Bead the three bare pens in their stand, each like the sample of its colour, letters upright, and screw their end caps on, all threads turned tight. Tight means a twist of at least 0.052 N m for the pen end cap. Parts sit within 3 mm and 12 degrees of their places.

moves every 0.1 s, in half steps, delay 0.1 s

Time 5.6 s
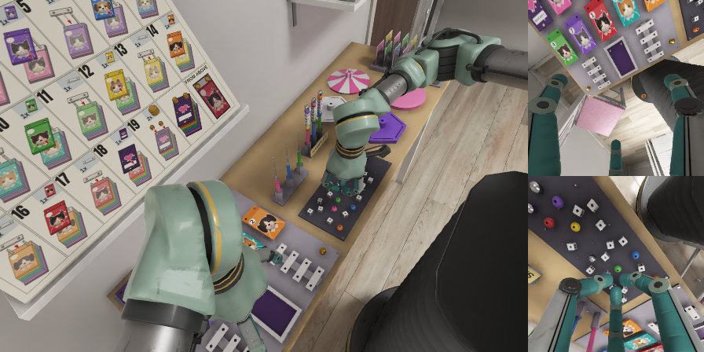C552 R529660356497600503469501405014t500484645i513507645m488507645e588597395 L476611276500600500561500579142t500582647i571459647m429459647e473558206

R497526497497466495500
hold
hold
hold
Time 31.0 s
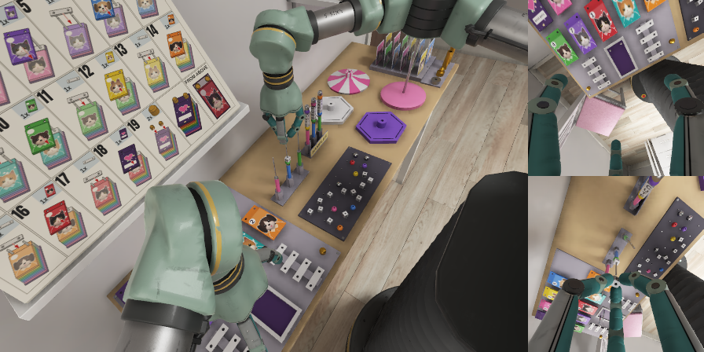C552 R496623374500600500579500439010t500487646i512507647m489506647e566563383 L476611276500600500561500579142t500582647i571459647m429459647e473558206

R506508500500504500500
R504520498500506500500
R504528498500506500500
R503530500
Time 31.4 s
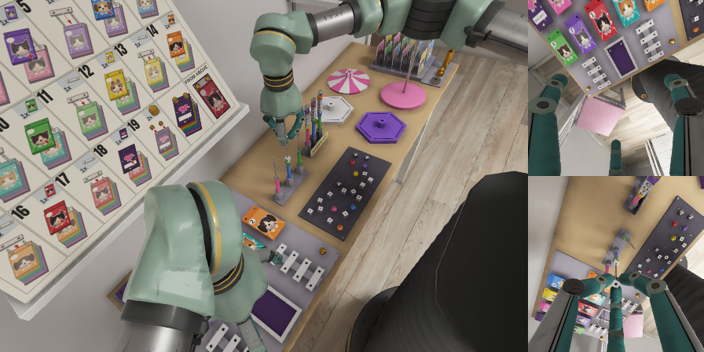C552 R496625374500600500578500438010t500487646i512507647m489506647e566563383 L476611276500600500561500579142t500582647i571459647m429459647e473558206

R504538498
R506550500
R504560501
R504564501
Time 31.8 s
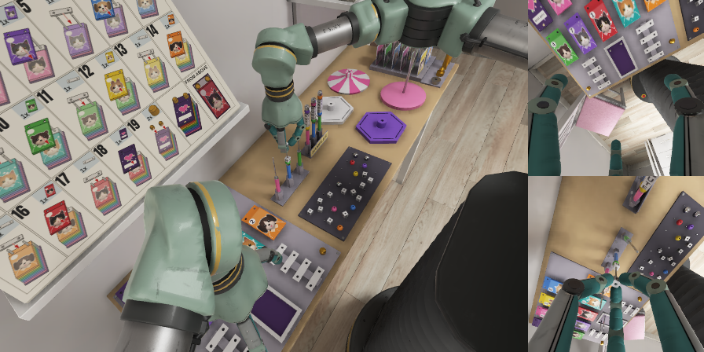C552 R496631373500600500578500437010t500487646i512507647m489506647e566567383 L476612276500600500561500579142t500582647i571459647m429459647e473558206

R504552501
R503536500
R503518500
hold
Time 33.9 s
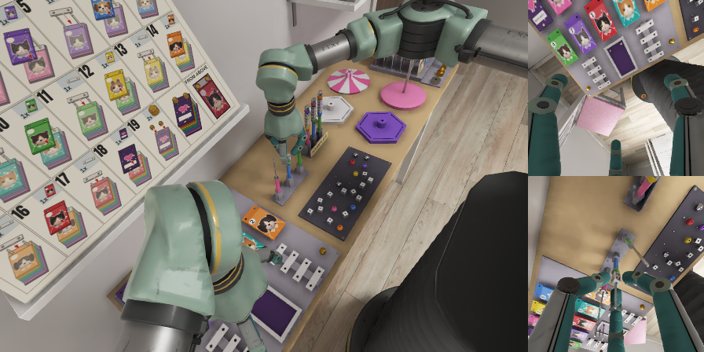C552 R496639374500600500578500437021t500482646i516510647m484510647e566573384 L476612276500600500561500579142t500582647i571459647m429459647e473558206

R520406496500508500500
R543416490500514500500
R572442481500520500500
R602466475500522500500e573492553
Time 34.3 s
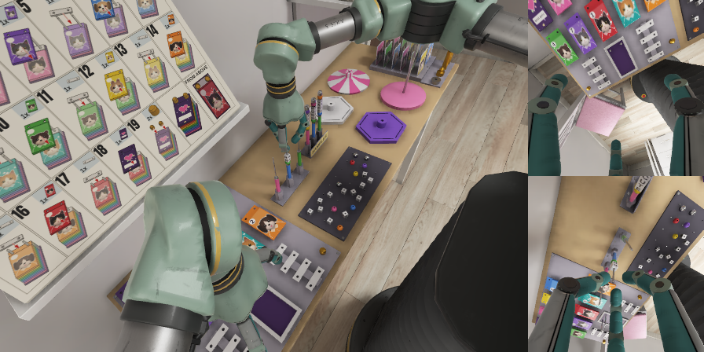C552 R498627373500600500575500434021t500482646i516510647m484509646e568565385 L476612276500600500561500579142t500582647i571459647m429459647e473558206

R623488469500524500500
R634504466500524500500
R635522464498524499500
R631540466498524499500
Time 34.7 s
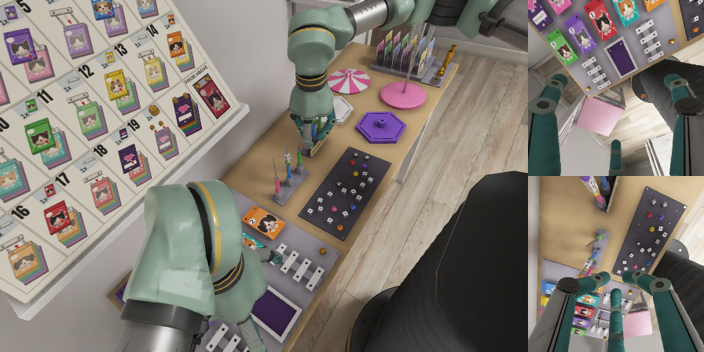C552 R514623369500600501567501425021t500482646i516510647m484509646e580564393 L476611276500600500561500579142t500582647i571459647m429459647e473558206

R617564470498524499500
R598588474498526499500
R574610480498526499500
R553624485498526499500
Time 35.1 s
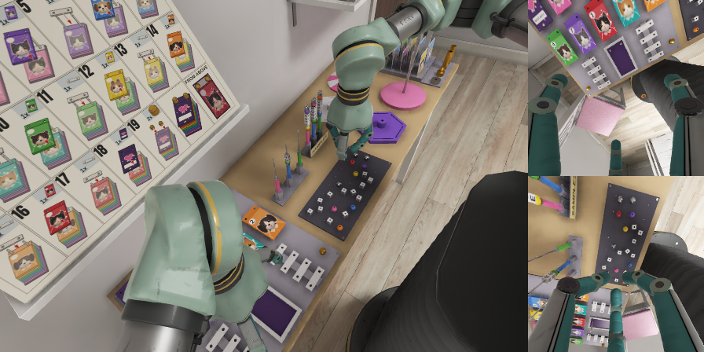C552 R532632364500600500556501417021t500482646i516510647m484509646e593571400 L476611276500600500561500579142t500582647i571459647m429459647e473558206

R535630491500524500500
R522626493500524500500
R514612496500524500500
R507592498500524500500
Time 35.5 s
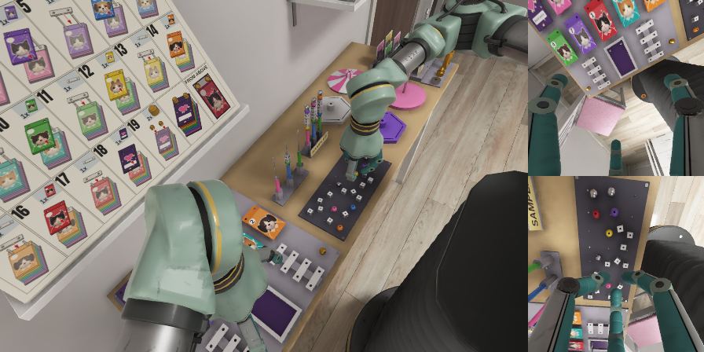C552 R539649362500600500546500411021t500482646i516510647m484509646e596585401 L476611276500600500561500579142t500582647i571459647m429459647e473558206

R504564498502520501500
R504536498
hold
hold
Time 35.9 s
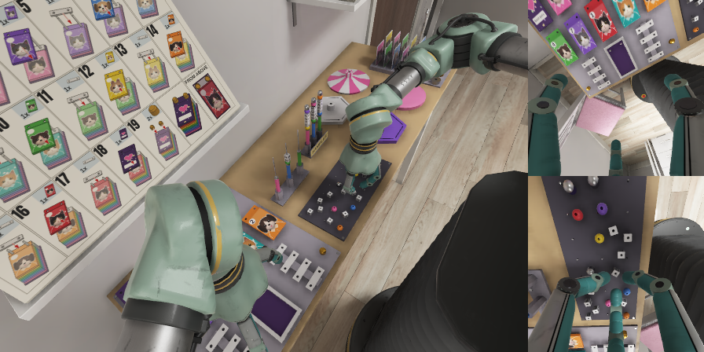C552 R540664361500600500534500406021t500482646i516510647m484509646e597593400 L476611276500600500561500579142t500582647i571459647m429459647e473558206

R501500498499502502500
hold
hold
R502496501500500500500
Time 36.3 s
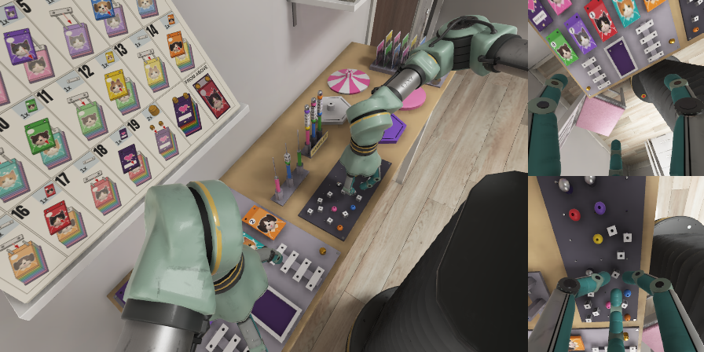C552 R540665361500600500533500406021t500482646i516510647m484509646e598594400 L476611276500600500561500579142t500582647i571459647m429459647e473558206

R502502501
R500514500
R501526498
R501536498
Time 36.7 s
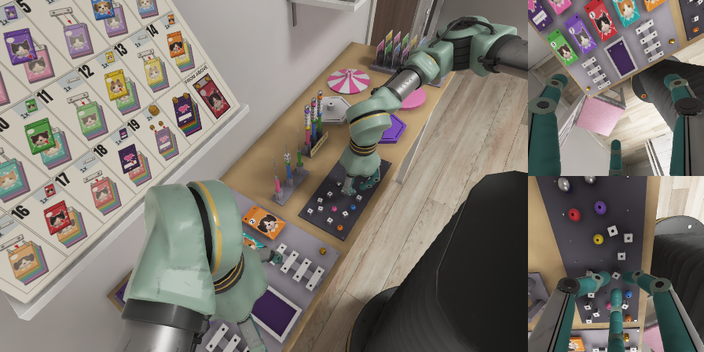C552 R539666361500600500533500406021t500482646i516510647m484509646e598595400 L476611276500600500561500579142t500582647i571459647m429459647e473558206

R501534498
R501528498
R501518498
hold
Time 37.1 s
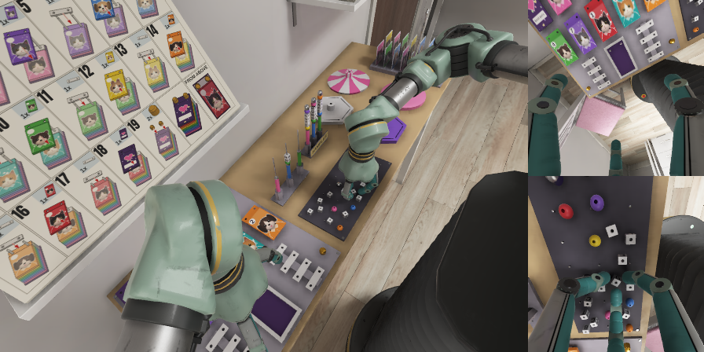C552 R539671361500600500533500406021t500482646i516510647m484509646e597598399 L476611276500600500561500579142t500582647i571459647m429459647e473558206

hold
hold
Rt500504500i495497499m504498500
hold
Rt500505500i495497500m504498500
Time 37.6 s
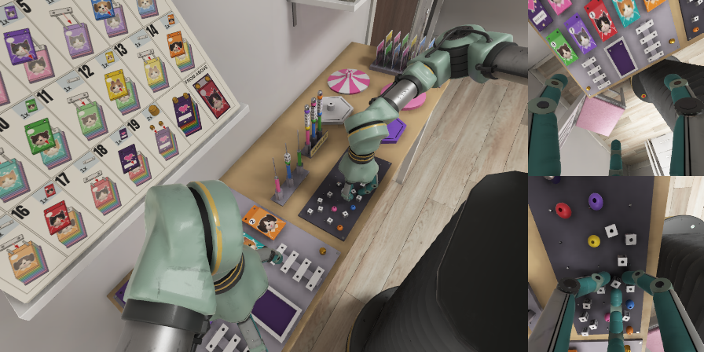C552 R539672361500600500533500406020t500482646i516509647m484509646e597599399 L476611276500600500561500579142t500582647i571459647m429459647e473558206

Rt500504500i496498500m504498500
Rt500502500i501500500m499500500
Rt500502499i496498498m504497498
Rt500505497i493496496m507496496
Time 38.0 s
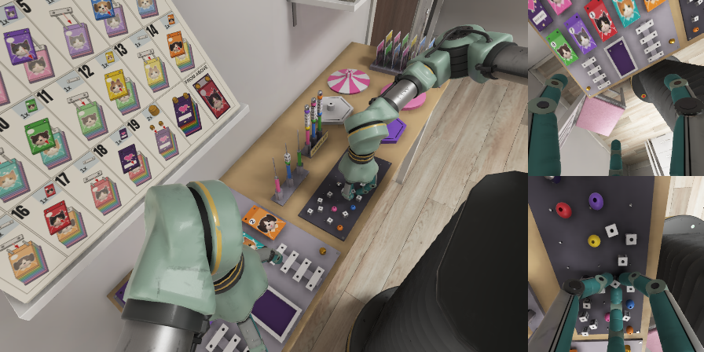C552 R539672361500600500533500406012t500486647i512507647m487508647e597599398 L476611276500600500561500579142t500582647i571459647m429459647e473558206

hold
R503488500500498500500m508496497
R503470500500496500500m507496497
R496442502500490500500
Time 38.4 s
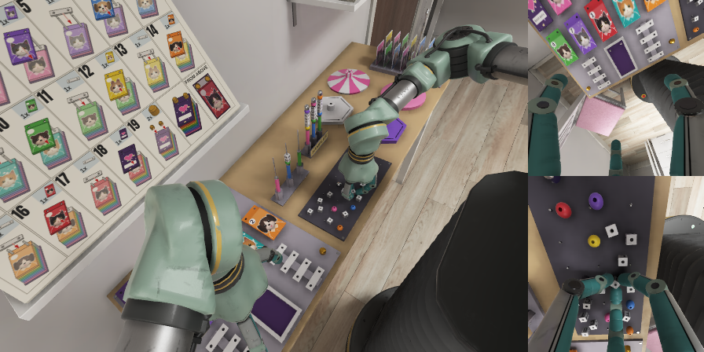C552 R539672361500600500533500406010t500487646i511506646m488507646e597599399 L476612276500600500561500579142t500582647i571459647m429459647e473558206

R483416504500484500500
R466396508500476500500
R451384513500472500500
R437382517500470500500
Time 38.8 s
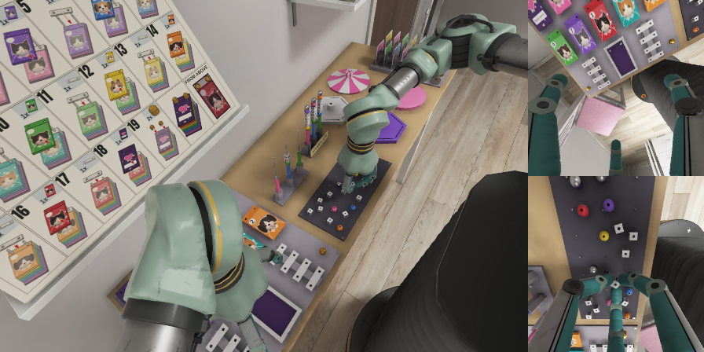C552 R537662362500600500540500408010t500487646i511506646m488507646e596592400 L477611276500600500561500579142t500582647i571459647m429459647e473558206

R426384520500470500500
R418390521500470500500
R412396524500470500500
R407402524500470500500
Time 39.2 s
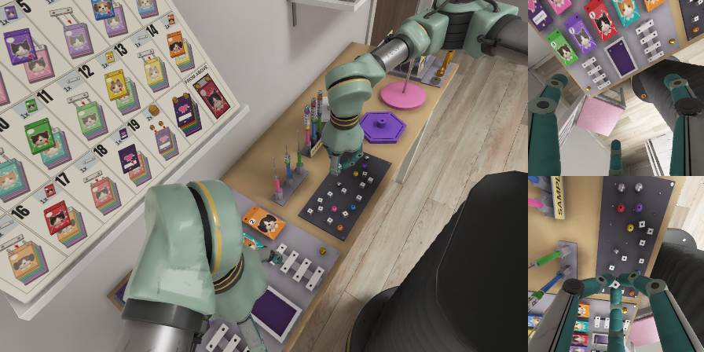C552 R527644365500600500554500416010t500487646i511506646m488507646e588579398 L476611276500600500561500579142t500582647i571459647m429459647e473558206

R401408528500472500500
R397418526500472500500
R398430528500470500500
R407446524500470503500
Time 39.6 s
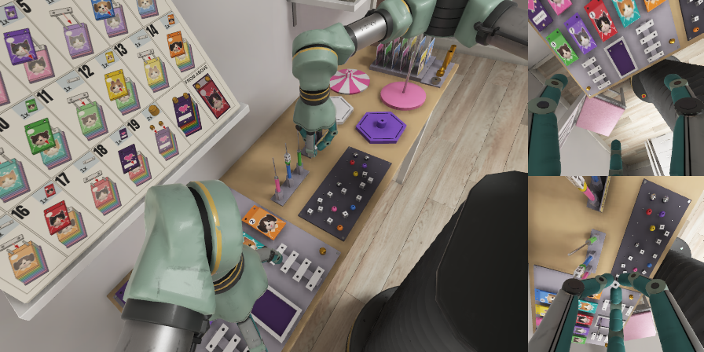C552 R513632369501600500565500424010t500487646i511506646m488507646e578568392 L476611276500600500561500579142t500582647i571459647m429459647e473558206

R422464522500470503500
R446480516500476503500i493498497m508496496
R469490510502484501500
hold
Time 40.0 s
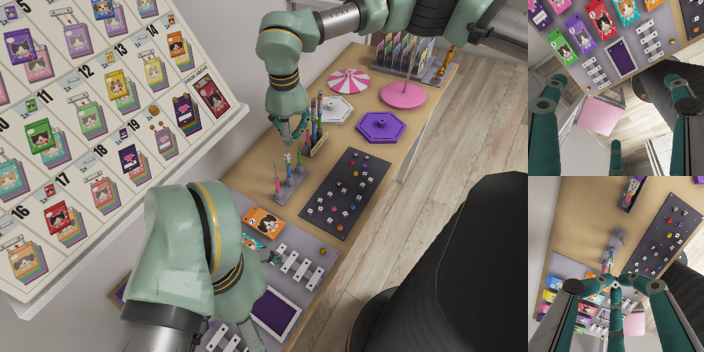C552 R498624373500600500577499436010t500487646i511506646m488507646e568563384 L476612276500600500561500579142t500582647i571459647m429459647e473558206

hold
hold
hold
R503510500500484500500
R503520500500472500500
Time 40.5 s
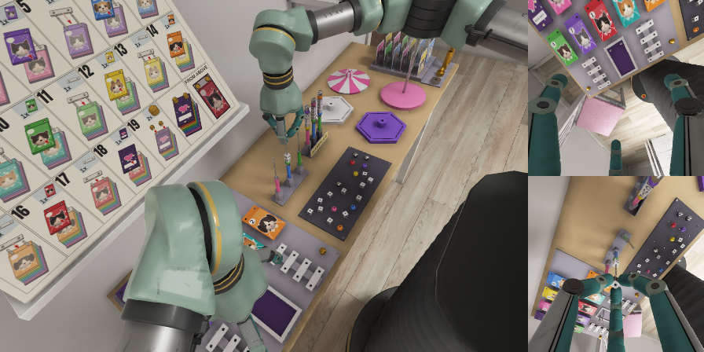C552 R496623374500600500579500439010t500487646i511507646m488507646e566563383 L476611276500600500561500579142t500582647i571459647m429459647e473558206

R504528501500472500500
R504528501
R504534501
R504540501
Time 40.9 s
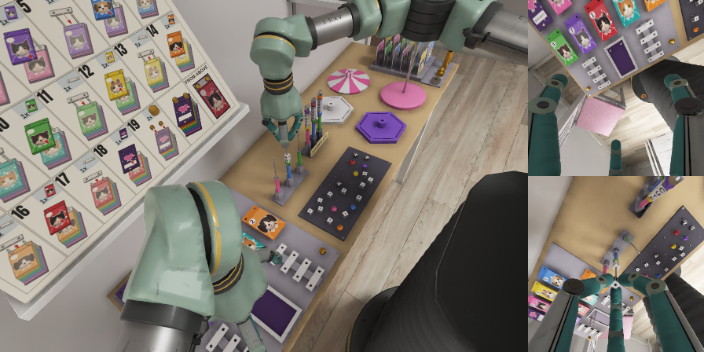C552 R496627374500600500586500450010t500487646i511507646m488507646e566564383 L476612276500600500561500579142t500582647i571459647m429459647e473558206

R503546500
R504546498
R504538498
R504528498
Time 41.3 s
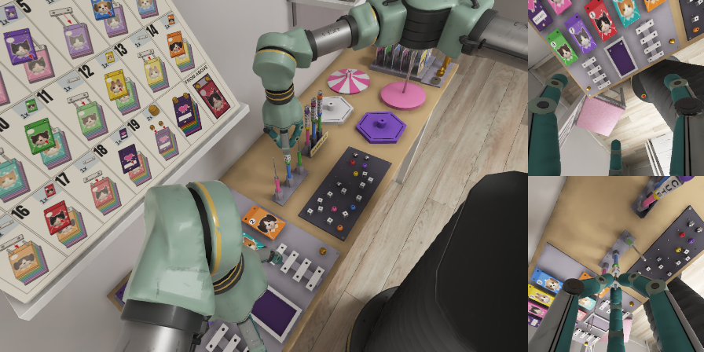C552 R496634374500600500587500450010t500487646i511507646m488507646e566569384 L476611276500600500561500579142t500582647i571459647m429459647e473558206

hold
hold
hold
hold
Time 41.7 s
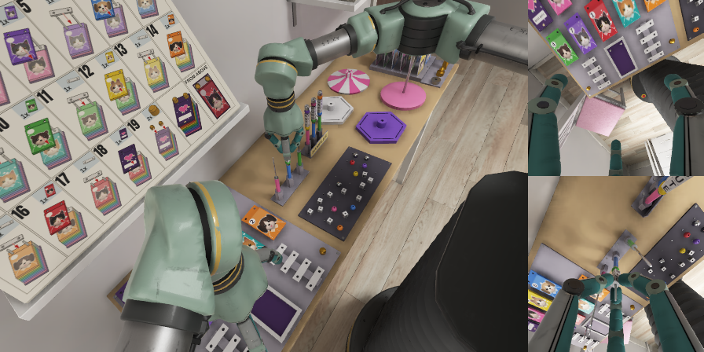C552 R496637374500600500587500450010t500487646i511507646m488507646e566571384 L476612276500600500561500579142t500582647i571459647m429459647e473558206

Rt500503499i495498498m507497497
Rt500501500i498499500m502499499
R504498501t500499500i501500500m499500500
Rt500498500i502501500m498501500
Rt500497500i503502500m497502500
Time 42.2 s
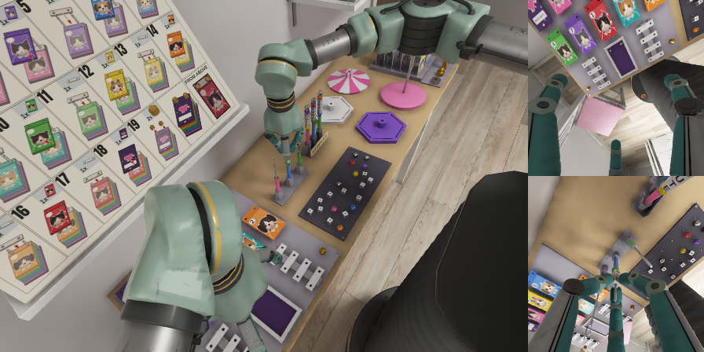C552 R496637374500600500587500450012t500486647i511507647m487508647e566571384 L476612276500600500561500579142t500582647i571459647m429459647e473558206

R503498500t500497500i502502500
Ri502502500
Rt500498500i502501500
R503494500
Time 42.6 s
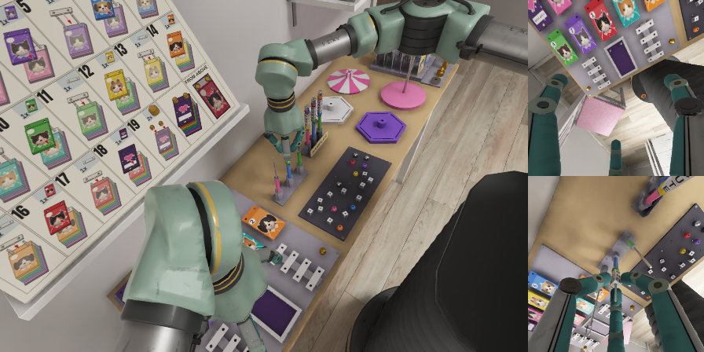C552 R496638374500600500587500450018t500483646i514509646m484509647e566571384 L476611276500600500561500579142t500582647i571459647m429459647e473558206

R503478500
R504456501i501500500
R510432501500506500500
R521420500500514500500
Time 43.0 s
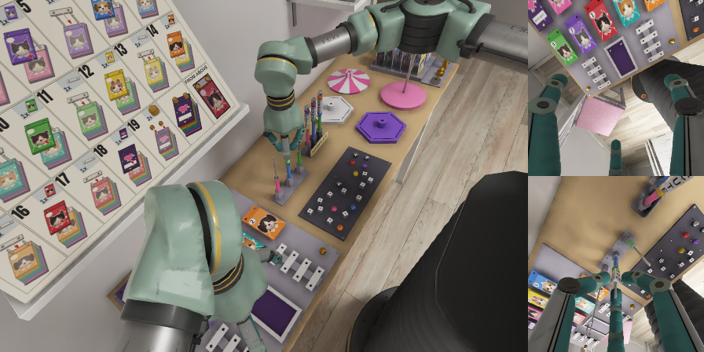C552 R496635374500600500587500450020t500482646i515509647m484509647e566570384 L476612276500600500561500579142t500582647i571459647m429459647e473558206

R550428501500522500500
R580448503500528500500
R611476507500532500500
R629494507499534502500
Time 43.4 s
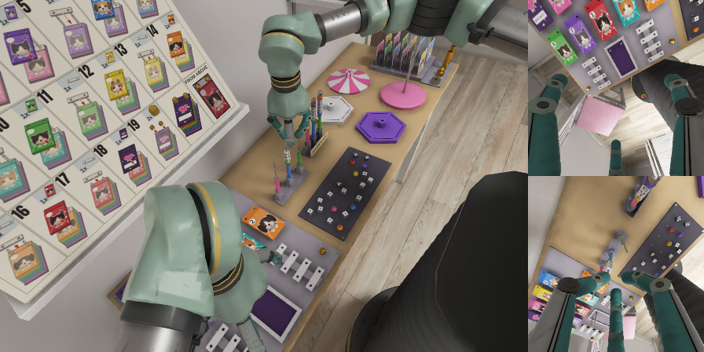C552 R501625374500600501582500443021t500482646i516509647m484509647e571563387 L476612276500600500561500579142t500582647i571459647m429459647e473558206

R639512508497536500500
R641526507498536499500
R636540505498536499500
R631554506498536499500
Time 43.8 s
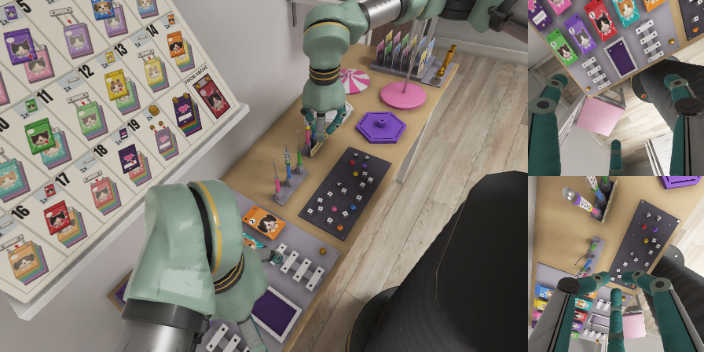C552 R521625375499600500570500428021t500482646i516509647m484509647e588564398 L477611276500600500561500579142t500582647i571459647m429459647e473558206

R621572505500536500500
R608588504500536500500
R591604503500534500500
R574614501498534499500
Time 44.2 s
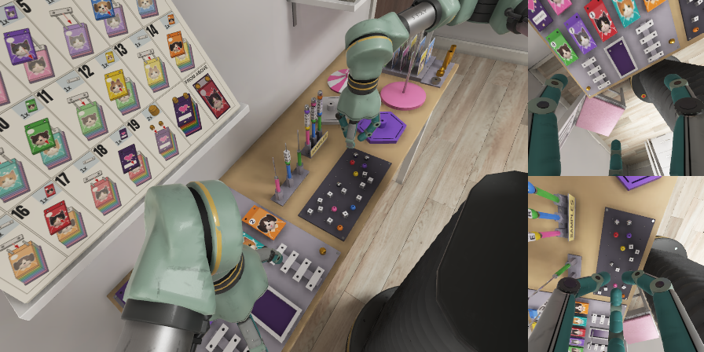C552 R540636376499600500555500416021t500482646i516509647m484509647e605572404 L476611276500600500561500579142t500582647i571459647m429459647e473558206

R552620501498534499500
R535618499500536500500
R520602499500536500500
R511580499500534500500
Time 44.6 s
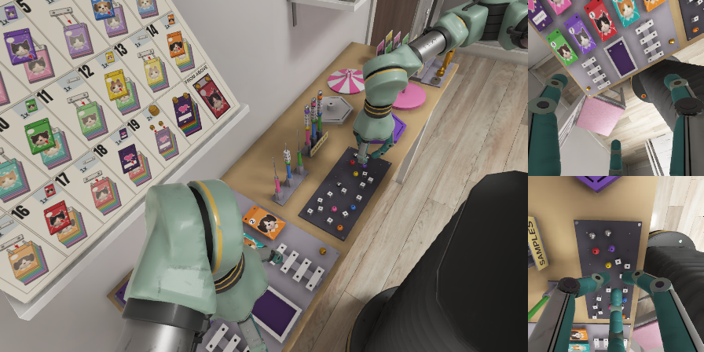C552 R550654376500600500538500408021t500482646i516509647m484509647e613584405 L477611276500600500561500579142t500582647i571459647m429459647e473558206

R506548500500524500500
R503524500
hold
hold
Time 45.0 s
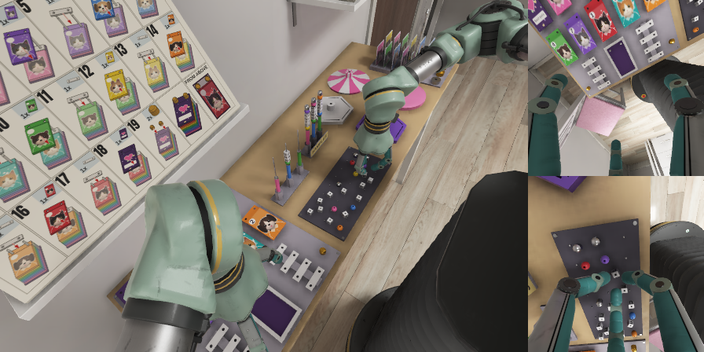C552 R551664376500600500524500403021t500482646i516509647m484509647e614591404 L476611276500600500561500579142t500582647i571459647m429459647e473558206

hold
hold
hold
R500496497
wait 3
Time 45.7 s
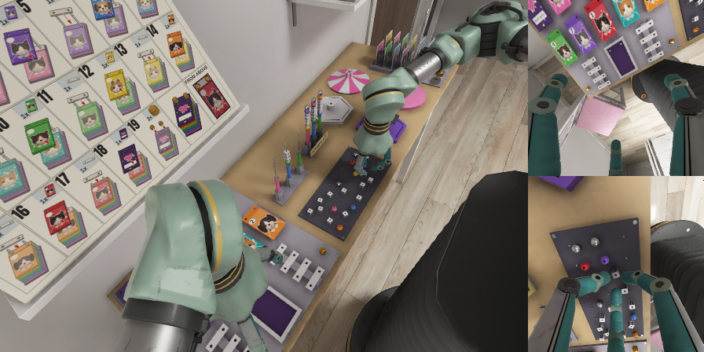C552 R551665376500600500523500403021t500482646i516509647m484509647e614591404 L477611276500600500561500579142t500582647i571459647m429459647e473558206

hold
R500506500500502500500
R498516499500504500500
R500528497
R501532498
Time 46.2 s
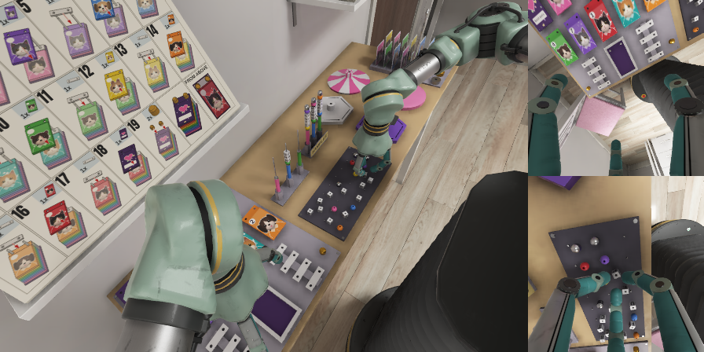C552 R550666376500600500522500403021t500482646i516509647m484509647e613592404 L477611276500600500561500579142t500582647i571459647m429459647e473558206

R503530500
R503522500
R501514498
hold
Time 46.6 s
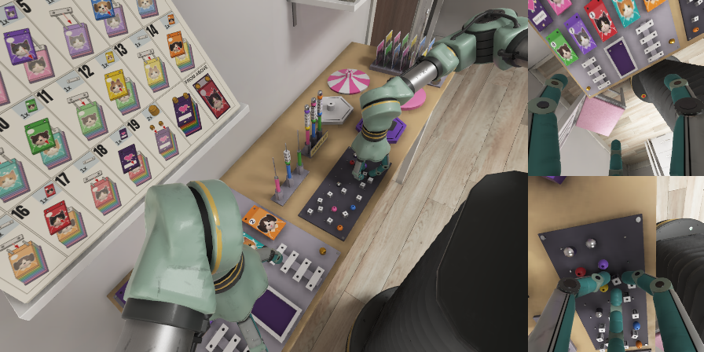C552 R550671376500600500522500402021t500482646i516509647m484509647e613595403 L476611276500600500561500579142t500582647i571459647m429459647e473558206

hold
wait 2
Rt500505500i496498500m505497500
hold
Rt500505500i496498500m505497500
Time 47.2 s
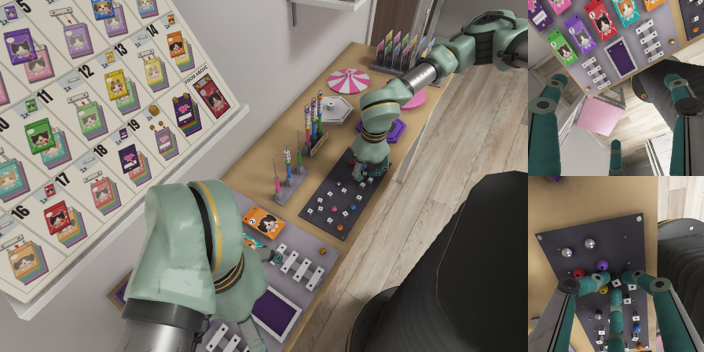C552 R550671376500600500522500402019t500483646i515509647m485509647e613595403 L476611276500600500561500579142t500582647i571459647m429459647e473558206

Rt500505500i495497500m505497500
Rt500501499i498499499m503498498
Rt500504497i494496496m507496495
R503486500500502500500t500505497i493496495m508495495
